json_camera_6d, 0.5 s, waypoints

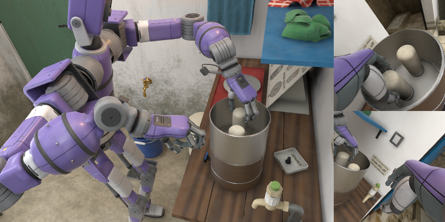R 52 90 692, 42 67 61, 90 -34 -26, 42, tips 15 18 124, 23 75 126, 6 75 125, -10 40 66. L 250 9 922, 12 73 67, -59 -49 64, 51, tips 16 -15 125, 24 -81 126, 6 -81 125, -10 -40 64. Base. Camera 921, -12 -74 -66
{"right": {"position": [0.052, 0.090, 0.692], "rotation": [-0.033, -0.665, 0.746, 0.905, -0.337, -0.261], "gripper": 0.042, "thumb": [0.015, 0.018, 0.124], "index": [0.023, 0.075, 0.126], "middle": [0.006, 0.075, 0.125], "ring": [-0.010, 0.040, 0.066]}, "left": {"position": [0.250, 0.009, 0.922], "rotation": [-0.800, 0.468, -0.376, -0.589, -0.492, 0.641], "gripper": 0.051, "thumb": [0.016, -0.015, 0.125], "index": [0.024, -0.081, 0.126], "middle": [0.006, -0.081, 0.125], "ring": [-0.010, -0.040, 0.064]}, "base": [0.000, 0.000, 0.000]}

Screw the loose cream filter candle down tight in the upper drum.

{"right": {"position": [0.052, 0.090, 0.691], "rotation": [-0.033, -0.665, 0.746, 0.905, -0.337, -0.261], "gripper": 0.042, "thumb": [0.015, 0.018, 0.124], "index": [0.023, 0.075, 0.126], "middle": [0.006, 0.075, 0.125], "ring": [-0.010, 0.040, 0.066]}, "left": {"position": [0.250, 0.008, 0.920], "rotation": [-0.193, 0.674, -0.713, -0.974, -0.042, 0.224], "gripper": 0.040, "thumb": [0.016, -0.025, 0.124], "index": [0.024, -0.076, 0.126], "middle": [0.006, -0.077, 0.125], "ring": [-0.010, -0.040, 0.066]}, "base": [0.000, 0.000, 0.000]}
